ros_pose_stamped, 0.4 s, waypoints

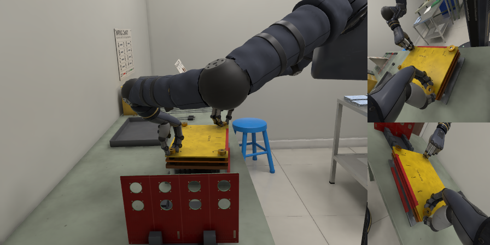R 440 -29 109, 0 0 -100, 53 85 0, 16, tips 13 31 124, 24 63 125, 7 63 124, -11 43 56, -22 42 51. L 483 287 109, 0 0 -100, 21 98 0, 17, tips 16 -30 124, 23 -63 125, 6 -61 125, -10 -43 56, -22 -42 51. Base. Camera 17 994 448, 49 -82 -29, -87 -49 -5
right_pose: {position: {x: 0.4401, y: -0.0288, z: 0.1085}, orientation: {x: -0.274, y: -0.962, z: 0.000, w: 0.002}}
right_gripper: {position: 0.0164}
right_thumb: {thumb_x: 0.0128, thumb_y: 0.0314, thumb_z: 0.1236}
right_index: {index_x: 0.0236, index_y: 0.0630, index_z: 0.1247}
right_middle: {middle_x: 0.0065, middle_y: 0.0626, middle_z: 0.1244}
right_ring: {ring_x: -0.0105, ring_y: 0.0434, ring_z: 0.0557}
right_little: {little_x: -0.0219, little_y: 0.0417, little_z: 0.0509}
left_pose: {position: {x: 0.4829, y: 0.2870, z: 0.1086}, orientation: {x: 0.106, y: 0.994, z: -0.001, w: 0.001}}
left_gripper: {position: 0.0169}
left_thumb: {thumb_x: 0.0162, thumb_y: -0.0301, thumb_z: 0.1238}
left_index: {index_x: 0.0234, index_y: -0.0626, index_z: 0.1249}
left_middle: {middle_x: 0.0057, middle_y: -0.0613, middle_z: 0.1245}
left_ring: {ring_x: -0.0100, ring_y: -0.0430, ring_z: 0.0557}
left_little: {little_x: -0.0219, little_y: -0.0415, little_z: 0.0508}
base: {forward: 0.0000, left: 0.0000, turn_left: 0.000}

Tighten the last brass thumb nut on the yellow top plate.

right_pose: {position: {x: 0.4415, y: -0.0264, z: 0.1090}, orientation: {x: -0.648, y: -0.761, z: -0.002, w: 0.000}}
right_gripper: {position: 0.0029}
right_thumb: {thumb_x: 0.0138, thumb_y: 0.0340, thumb_z: 0.1227}
right_index: {index_x: 0.0233, index_y: 0.0624, index_z: 0.1243}
right_middle: {middle_x: 0.0064, middle_y: 0.0619, middle_z: 0.1239}
right_ring: {ring_x: -0.0107, ring_y: 0.0431, ring_z: 0.0557}
right_little: {little_x: -0.0211, little_y: 0.0409, little_z: 0.0512}
left_pose: {position: {x: 0.4837, y: 0.2869, z: 0.1094}, orientation: {x: 0.508, y: 0.861, z: -0.003, w: -0.002}}
left_gripper: {position: 0.0030}
left_thumb: {thumb_x: 0.0157, thumb_y: -0.0326, thumb_z: 0.1231}
left_index: {index_x: 0.0233, index_y: -0.0622, index_z: 0.1246}
left_middle: {middle_x: 0.0057, middle_y: -0.0603, middle_z: 0.1237}
left_ring: {ring_x: -0.0104, ring_y: -0.0426, ring_z: 0.0557}
left_little: {little_x: -0.0214, little_y: -0.0413, little_z: 0.0511}
